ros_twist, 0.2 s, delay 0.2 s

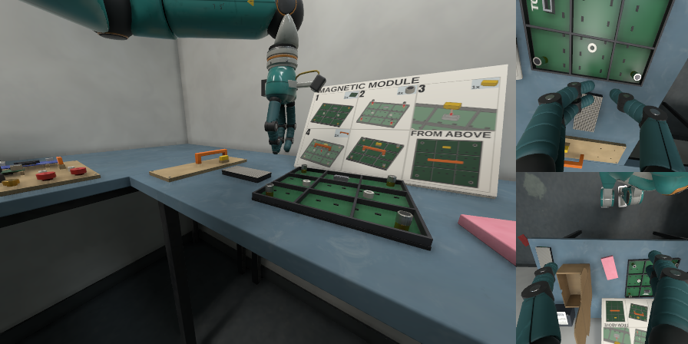R 290 -150 1085, 0 0 -100, 0 100 0, 126, tips 0 -75 146, 12 74 147, -12 74 147. L 516 214 895, 0 0 -100, -100 -10 0, 21, tips 0 20 145, 12 -18 147, -12 -19 147. Base. Head 33 16. Camera 172 50 940, 81 52 -27, 54 -84 0

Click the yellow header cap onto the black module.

right_twist: {linear: {x: 0.000, y: 0.000, z: 0.000}, angular: {x: 0.00, y: 0.00, z: 0.00}}
right_gripper: {position: 0.126}
right_thumb: {thumb_x: 0.000, thumb_y: 0.000, thumb_z: 0.000}
right_index: {index_x: 0.000, index_y: 0.000, index_z: 0.000}
right_middle: {middle_x: 0.000, middle_y: 0.000, middle_z: 0.000}
left_twist: {linear: {x: 0.090, y: 0.257, z: 0.031}, angular: {x: 0.00, y: 0.04, z: 1.40}}
left_gripper: {position: 0.022}
left_thumb: {thumb_x: 0.000, thumb_y: 0.000, thumb_z: 0.000}
left_index: {index_x: 0.000, index_y: 0.000, index_z: 0.000}
left_middle: {middle_x: 0.000, middle_y: 0.000, middle_z: 0.000}
cmd_vel: {linear: {x: 0.000, y: 0.000}, angular: {z: 0.00}}
head: {pan: 0.00, tilt: 0.00}
